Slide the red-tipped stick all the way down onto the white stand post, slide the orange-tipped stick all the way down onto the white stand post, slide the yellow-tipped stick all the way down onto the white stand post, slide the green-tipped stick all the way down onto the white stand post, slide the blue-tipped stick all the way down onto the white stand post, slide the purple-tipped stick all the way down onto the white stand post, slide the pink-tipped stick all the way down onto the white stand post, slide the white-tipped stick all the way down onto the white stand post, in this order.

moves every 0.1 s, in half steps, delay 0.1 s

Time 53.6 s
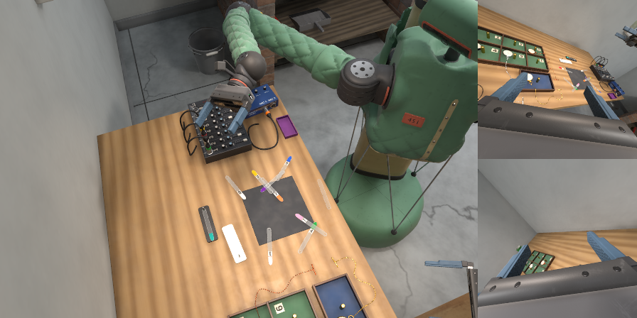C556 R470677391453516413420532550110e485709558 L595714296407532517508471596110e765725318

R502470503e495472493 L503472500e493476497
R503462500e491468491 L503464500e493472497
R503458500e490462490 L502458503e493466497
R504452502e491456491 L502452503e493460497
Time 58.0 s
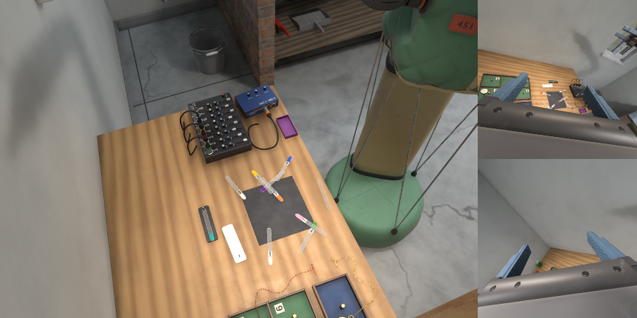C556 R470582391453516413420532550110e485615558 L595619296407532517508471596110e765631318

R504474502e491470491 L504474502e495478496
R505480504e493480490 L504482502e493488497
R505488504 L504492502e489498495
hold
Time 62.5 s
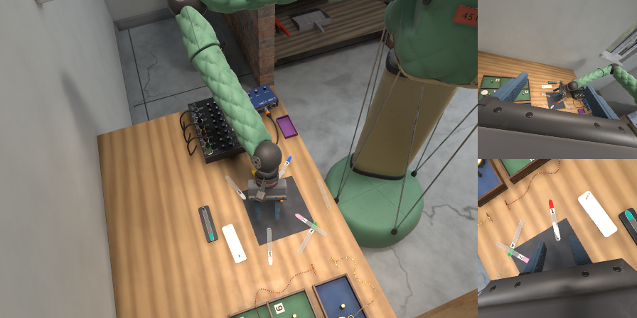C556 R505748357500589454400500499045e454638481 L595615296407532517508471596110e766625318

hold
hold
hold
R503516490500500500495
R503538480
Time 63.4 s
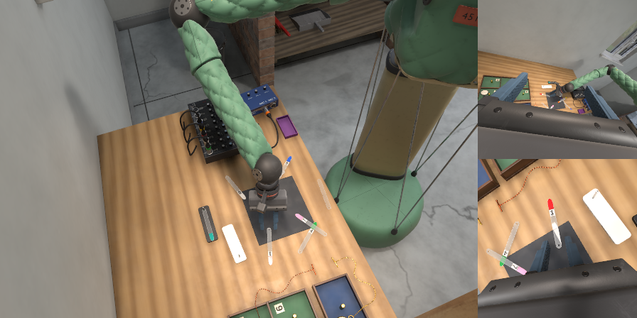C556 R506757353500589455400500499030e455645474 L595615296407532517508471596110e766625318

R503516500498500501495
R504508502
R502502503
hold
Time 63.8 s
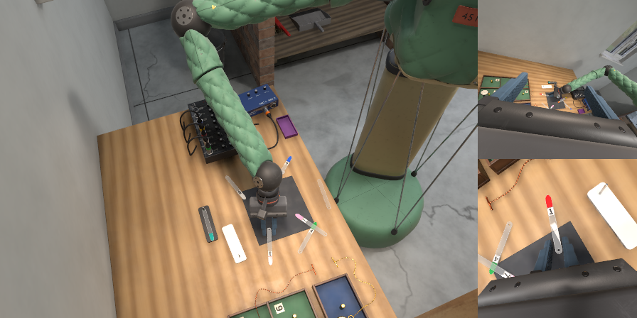C556 R506765351501589454400500499020e456648471 L595615296407532517508471596110e766624318

hold
R500498500501500502497
hold
R503498500500500500497
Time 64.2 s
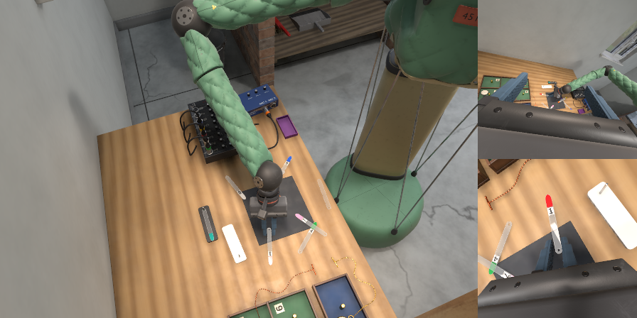C556 R506765351500589455400500499017e456649471 L595615296407532517508471596110e766625318

hold
R503498500500500500497
hold
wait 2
R500484500500500500496
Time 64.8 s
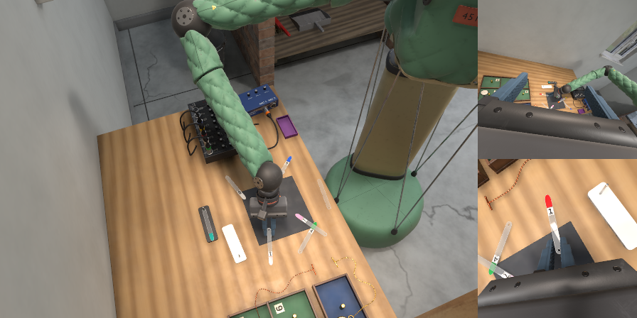C556 R506765351500589455400500499012e456649471 L595615296407532517508471596110e766625318

R499466496500502500500
R495452489498518501500
R494448487498536501500e500498486
R492460489500552500500e502508474
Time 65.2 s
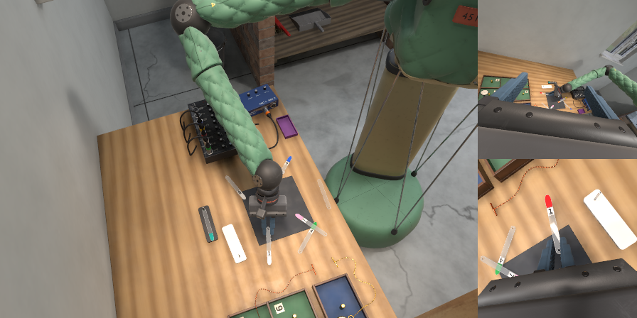C556 R505760350498589455400500504012e455647472 L595615296407532517508471596110e766625318

R490474490500564500500
R491488491500568500500
R491490494501570502500
R491490494501568502500
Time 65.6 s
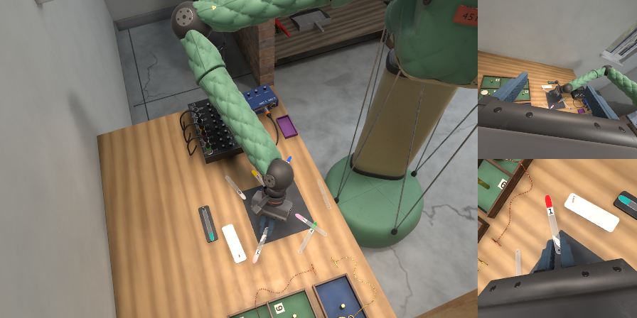C556 R503754347480589459411501546012e456650468 L595615296407532517508471596110e766625318

R491490494501570502500e514540444
R493492493501570502500e516540440
R494492492498570501500e518538438
R493496493498568501500
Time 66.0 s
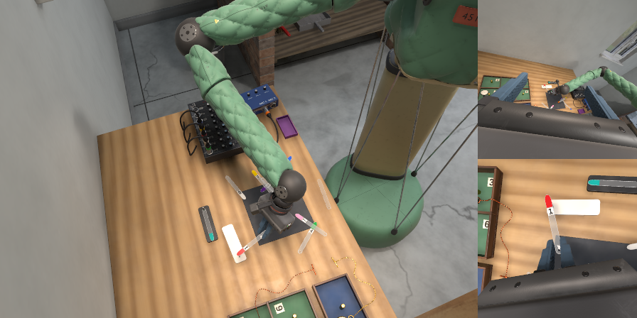C556 R500753346462589475445500584012e458657459 L595615296407532517508471596110e766624318

R493496493500570500500
R495498493503568500500
R495498493501568502500
R495498493500568500500
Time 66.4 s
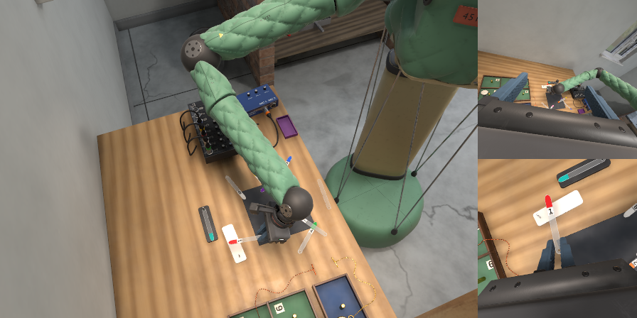C556 R498753344455589496493500600012e462664450 L595615296407532517508471596110e766624318

R497498495500570500500
R497498495500568500500e524532454
R497498492501570502500
R497498492501570502500
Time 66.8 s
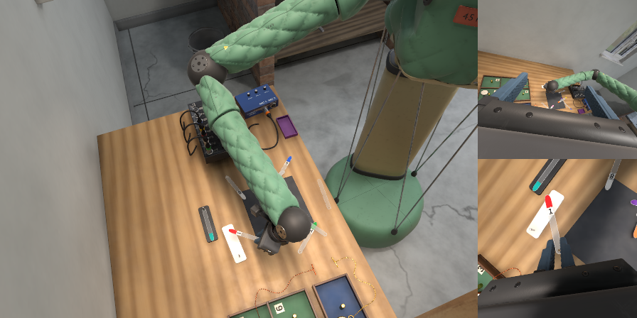C556 R497753342458589516536500593012e466670442 L595615296407532517508471596110e766624318

R500500493500568500500
R498498494498552501500
R499496496500540500500
R499496496500534500500e521528481
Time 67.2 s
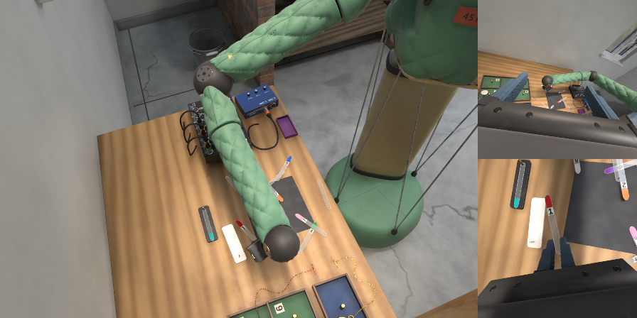C556 R496753340471589535576500565012e470676438 L595615295407532517508471595110e766624318

R499498491500532500500e537564491
R498500487498528501500e555596495
R496502491500520503500e557592494
R498498497501510502500e537552491
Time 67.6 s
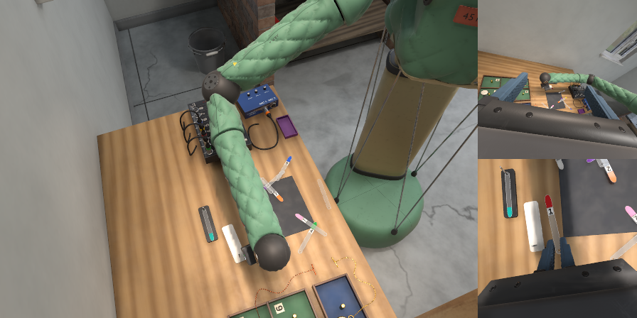C556 R496754338481589541591500542012e475687438 L595615296407532517508471596110e766624318

hold
R503496500
hold
hold
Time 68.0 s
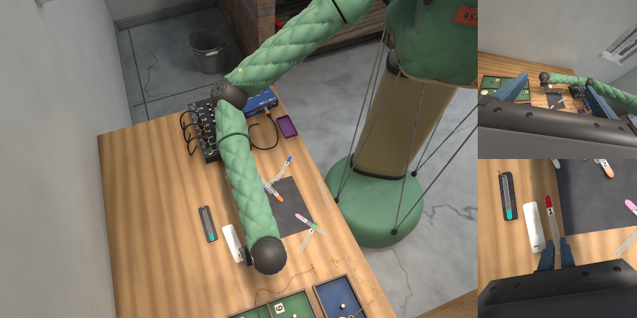C556 R495754338483589542593500538012e479693439 L595615296407532517508471596110e766624318

R486498500
R464498498
R449496497
R444498498498502501500
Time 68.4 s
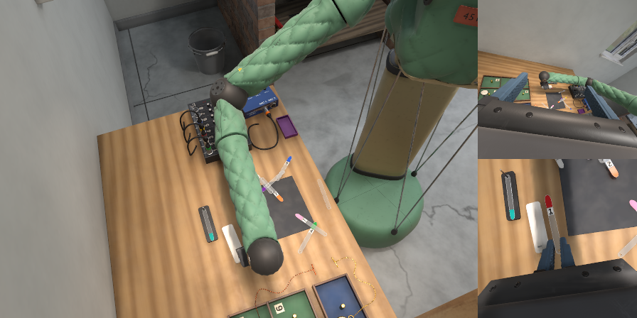C556 R493754337483589542593500538012e479692439 L595615296407532517508471596110e766624318

R453502496
R467506499
R484506499
R497506502
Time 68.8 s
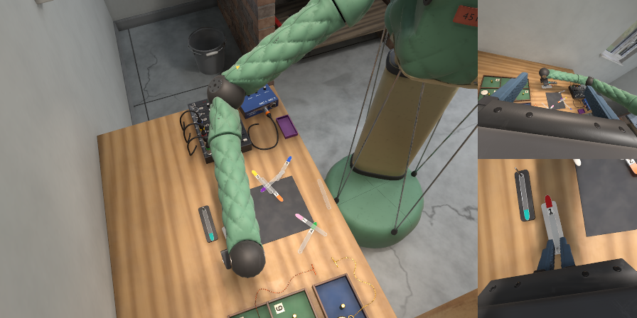C556 R482755336483589542593500537012e477690439 L595615296407532517508471596110e766624318

R504506502
R502506503
hold
hold
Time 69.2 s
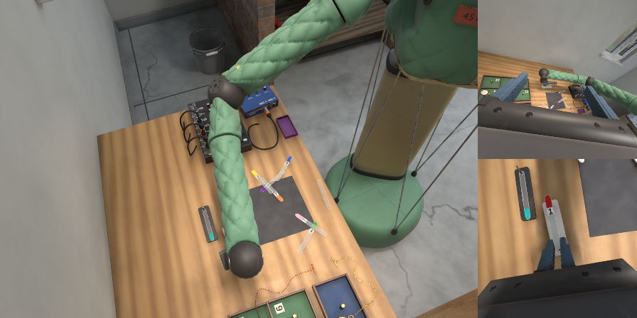C556 R481757336483589542593501537012e477690439 L595615296407532517508471596110e766624318

hold
R503498500
R503502500
R503504500
R502502503
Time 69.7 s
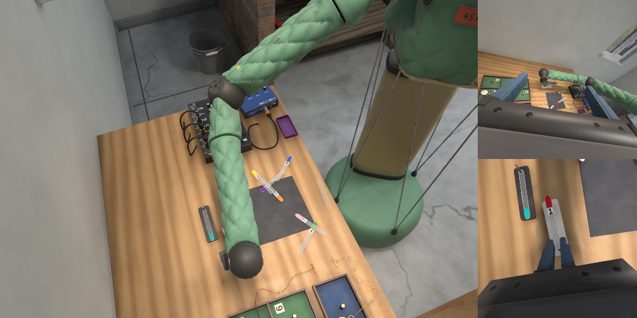C556 R481758336483589542593501537012e478691439 L595615296407532517508471596110e766624318

R502502503499498498500
R501502502
R501500502500500500500
hold
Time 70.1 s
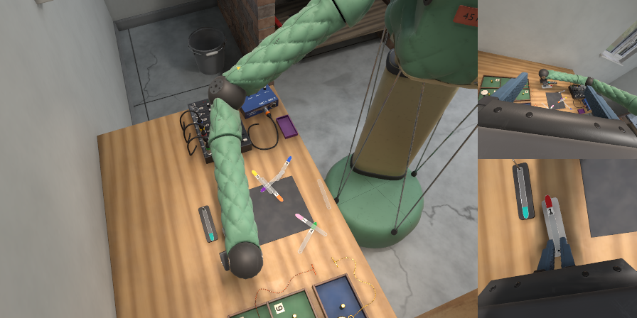C556 R481760336483589542593500538012e478691439 L595615296407532517508471596110e766624318

hold
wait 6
R502498503
hold
hold
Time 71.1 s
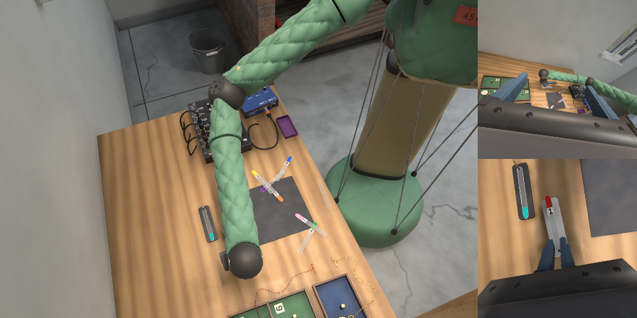C556 R481760336483589542593500538012e478691439 L595615296407532517508471596110e766624318

hold
R502496499
hold
R504494499
hold
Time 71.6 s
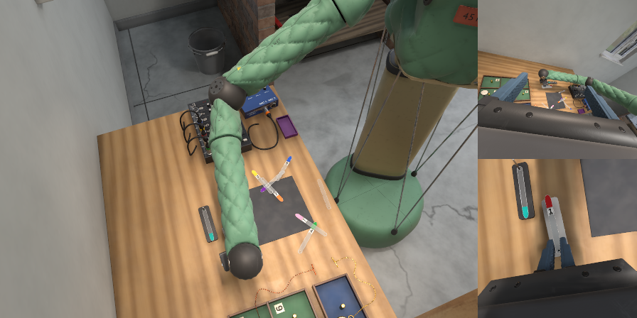C556 R481760336483589542593500537012e478691438 L595615296407532517508471596110e766624318

R504496502
R502496506
R501496504
R498496501
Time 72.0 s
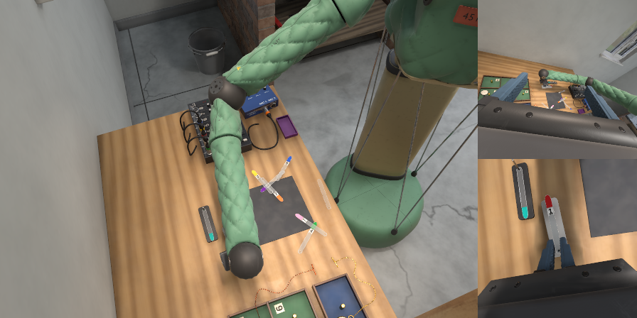C556 R481760336483589542593500538012e478691439 L595615296407532517508471596110e766624318

R500498500
R503500500
hold
hold
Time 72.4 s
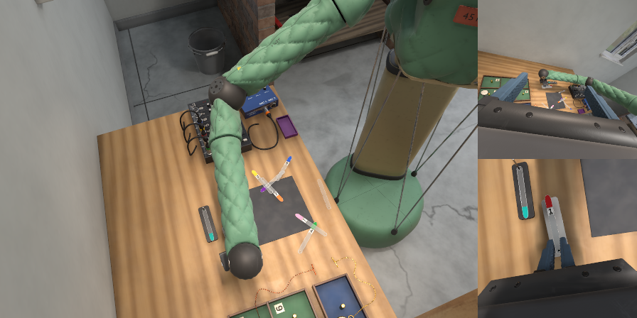C556 R481760336483589542593500537012e478691439 L595615296407532517508471596110e766624318

hold
R504498502
hold
R503498500
R501498502
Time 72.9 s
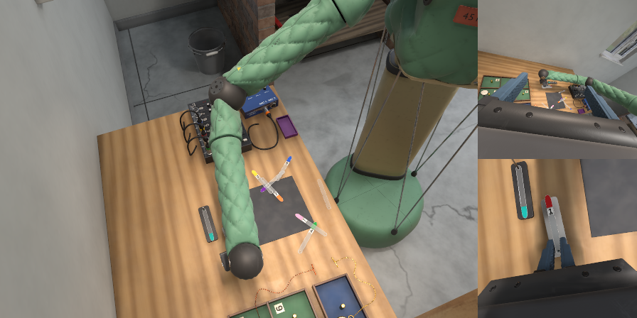C556 R481760336483589542593500538012e478691439 L595615296407532517508471596110e766624318

hold
hold
hold
R503504500
R503512500
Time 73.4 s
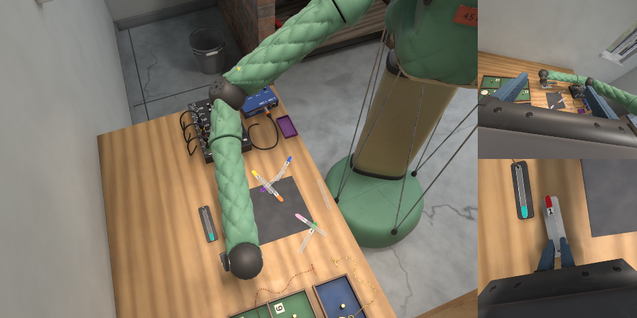C556 R481761336483589542593500538012e478691439 L595615296407532517508471596110e766624318

R503512500
R501508502
hold
hold
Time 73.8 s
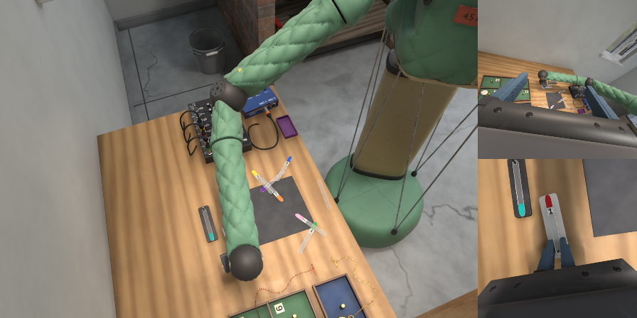C556 R481764336483589542593500537012e479692438 L595615296407532517508471596110e766624318

hold
R503498500500500500514
hold
hold
hold
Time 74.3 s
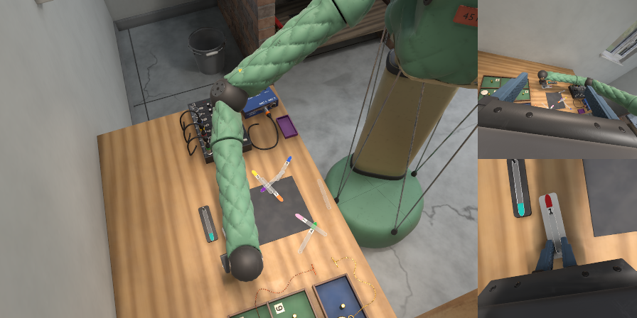C556 R481764336483589542593500538025e479692438 L595615296407532517508471596110e766624318

R502496503
hold
hold
hold
R504470495
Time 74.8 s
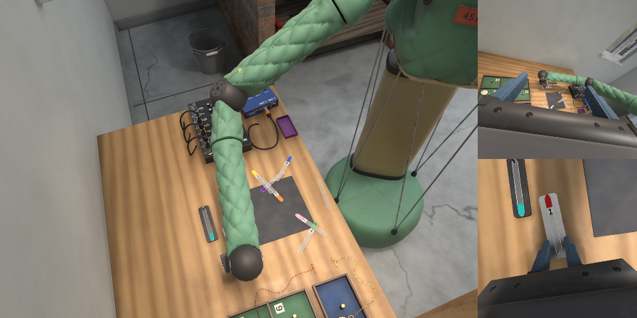C556 R481764336483589542593500538026e479692438 L595615296407532517508471596110e766624318

R510446493
R524428513498498501500
R538436544500496500500
R550458577499492498500
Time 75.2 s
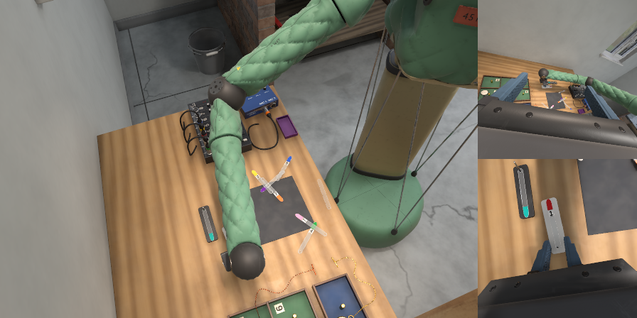C556 R483755336483589541592500538026e477690439 L595615295407532517508471595110e766624318

R556486597499488498500 L503496505
R561500611499486498500
R561502611499486498500e487496575
R561504611499486498500e497508578
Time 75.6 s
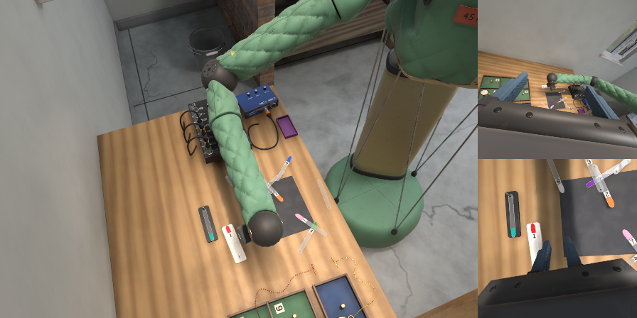C556 R494751354480590539589501545026e471686455 L595615296407532517508471596110e766624318

R562508608499486498500e507520579
R557514602499488498500e516526574
R553520595502490499500e520528569
R539518573502494499500e520528549
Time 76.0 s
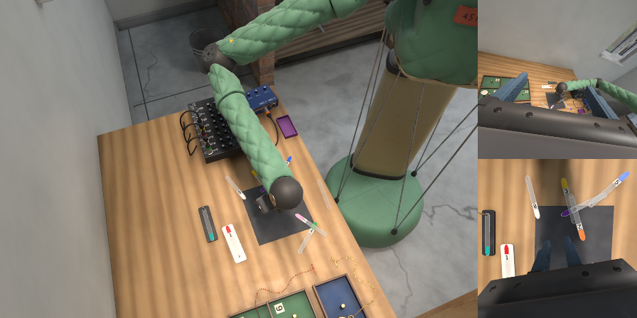C556 R505752374477591535585501553026e471687474 L595615296407532517508471596110e766624318

R529514548e519526531
R516508523500498500500e514522512
R506500508
hold
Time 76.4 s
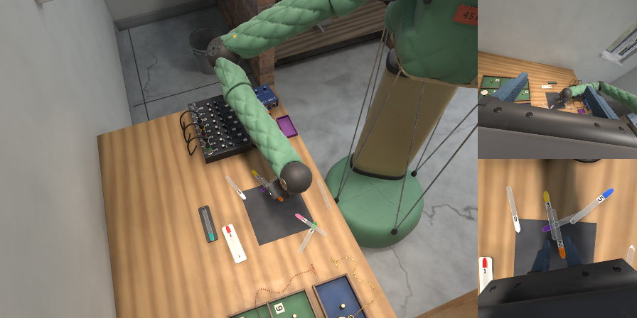C556 R512756388476591534582500557026e474691483 L595615296407532517508471596110e765624318

hold
R509518496496498498494
R516536488495498496500
R513538491496498498500
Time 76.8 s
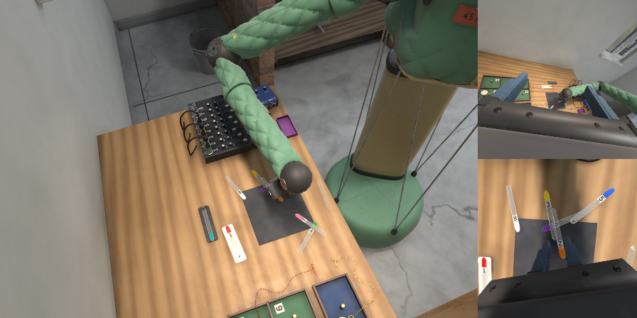C556 R512758387476591533582500558020e474691484 L595615296407532517508471595110e765624318

R507526495
R503512500
hold
hold
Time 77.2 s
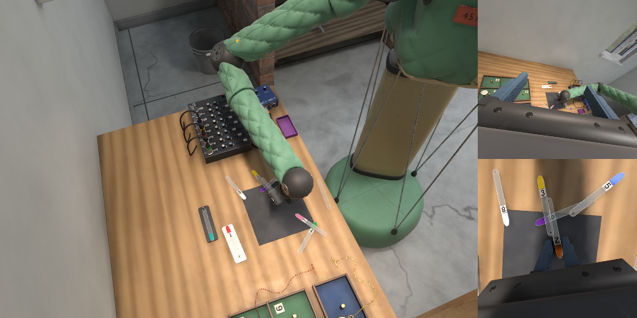C556 R514764386477592532581500558020e476695483 L595615296407532517508471596110e765624318

hold
R501496502500500500497
R501496502500500500496
hold
R503498500
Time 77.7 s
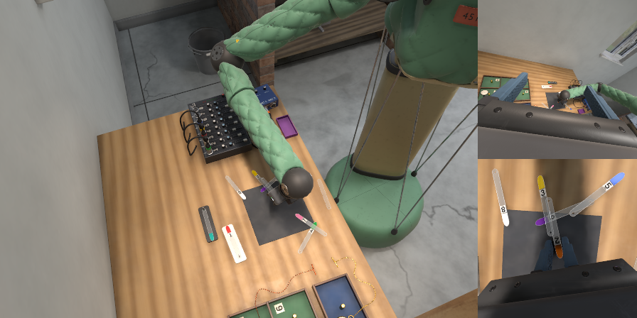C556 R514764386477592532581500558019e476695483 L595615296407532517508471596110e765624318

R503498500500500500497
hold
R501496502500500500497
hold
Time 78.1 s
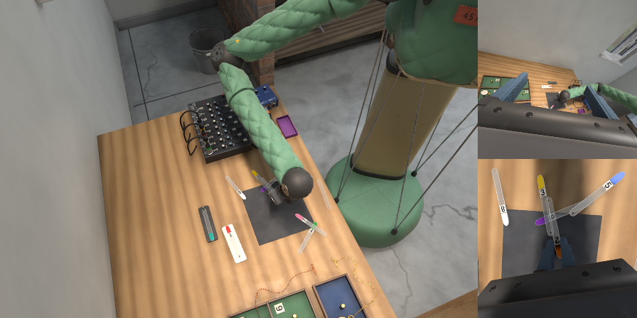C556 R514764386477592532581500558013e476695483 L595615296407532517508471596110e765624318

hold
hold
R514496495500500500496
R525494487
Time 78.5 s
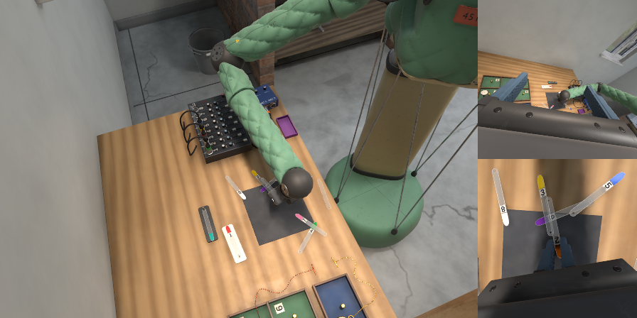C556 R514764386477592532581500558012e476695483 L595615296407532517508471596110e765624318

R532492482
R527488483500498500500
R516478481500484500500
R505468479501468502500
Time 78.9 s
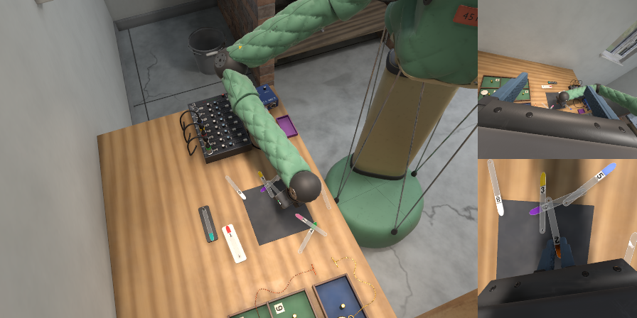C556 R519763382477592532581500559012e479699479 L595615296407532517508471596110e765625318

R495474482500450503500
R489488488498436501500
R487496492500430500500
R488496494501428502500
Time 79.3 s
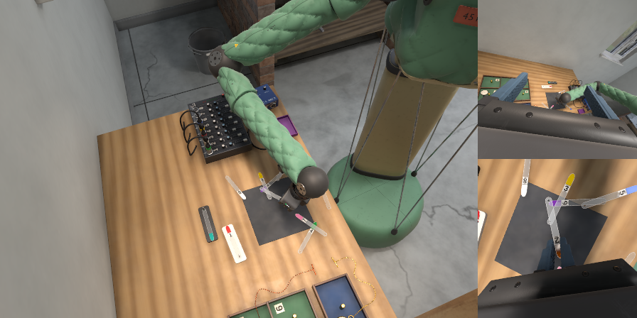C556 R518759378466592520551500586012e475693476 L595615296407532517508471595110e765624318

R489496491500428503500
R490496490498430501500
R491496491500428500500
R491496491500428503500
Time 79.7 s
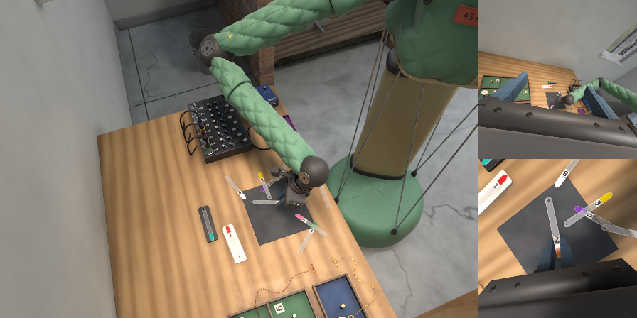C556 R515759376459591503508500600012e469683478 L595615296407532517508471596110e765624318

R493496490498430501500
R493496490498428501500
R494496492498428501500
R494498492498426501500e478440518
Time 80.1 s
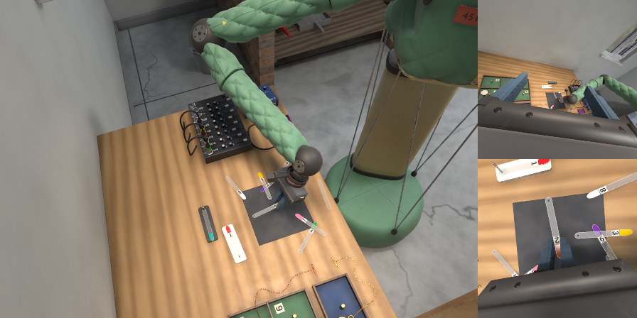C556 R513759373463591479450500587012e464672482 L595615296407532517508471596110e765625318

R494500492498428501500e480440514
R495500493498428501500
R497502495497430500500
R499504496499430498500
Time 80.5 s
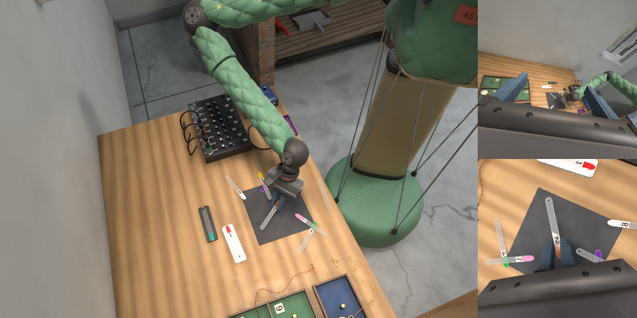C556 R512760372478590463413499550012e460659486 L595615296407532517508471596110e766624318

R500508497499438498500
R502512499497450500500
R503518500498472501500
R501520502500488500500
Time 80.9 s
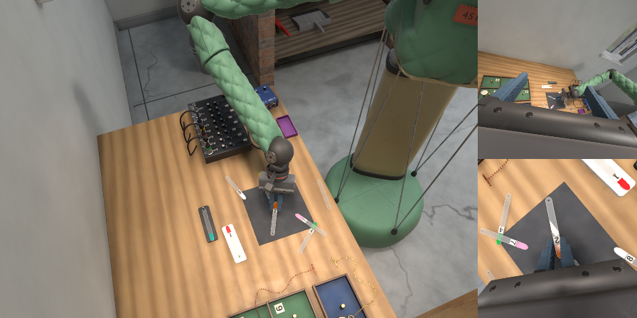C556 R512762371495590456401500511012e458651489 L595615296407532517508471596110e766624318

R501512502
hold
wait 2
R504496502500500500514
hold
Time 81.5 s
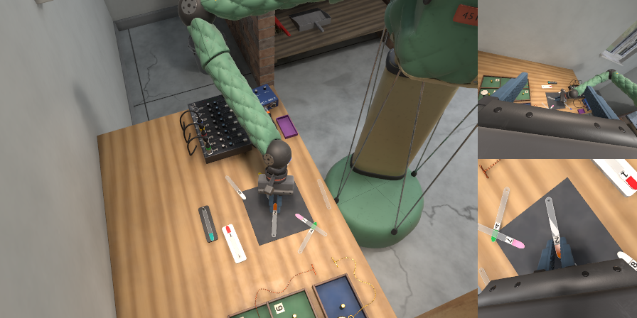C556 R511765371496590456400500509012e458652489 L595615296407532517508471596110e766624318

hold
R501498502
hold
hold
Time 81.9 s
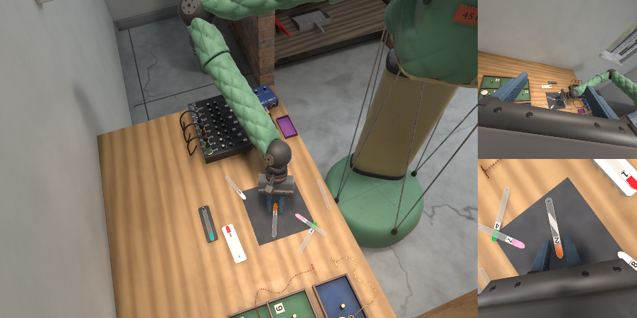C556 R511765371497590456400500509026e458652489 L595615296407532517508471596110e766624318

hold
R501486484494500502500
R499476464487500502500
R497476441480500502500
R497484426475500503500
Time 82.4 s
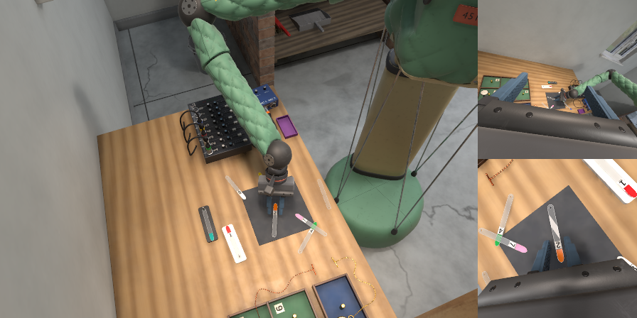C556 R511763367496588452400500509026e458652489 L595615296407532517508471596110e766624318

R497490436480500502500
R497492458487500502500e505528479
R499494478
hold
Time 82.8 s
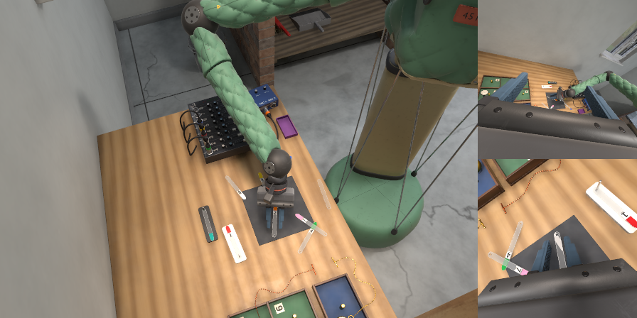C556 R510761355495581442400500509026e459659486 L595615296407532517508471595110e765625318

hold
hold
R500506490500500500494
R501516480
